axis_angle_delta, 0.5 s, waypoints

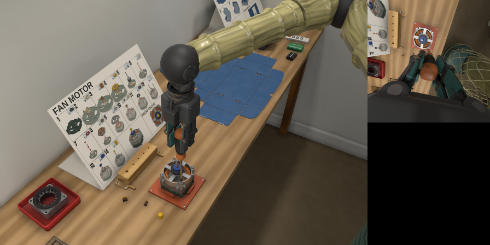R 607 -248 256, 0 0 -100, -100 8 0, 27. Camera 277 323 921, 36 -64 -68, -87 -50 0

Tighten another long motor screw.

position: 0.0 0.0 0.0; rotation: -0.01 0.00 1.00 59.4; gripper: 0.0
